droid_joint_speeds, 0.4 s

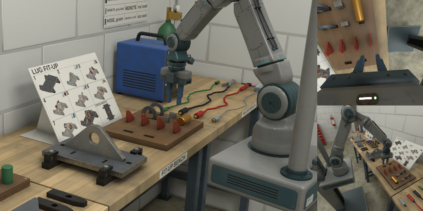R joints 4 25 -9 112 6 44 -110, 512 -91 978, 0 1 -100, -100 -6 0, 33. Torso joints 550. Base. Camera -546 1505 1524, 55 -78 -29, -80 -59 6

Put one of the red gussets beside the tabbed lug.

[0.10, 0.24, 0.00, 0.07, 0.09, -0.31, -0.36, 0.70, -0.001, 0.000, 0.000, 0.000]
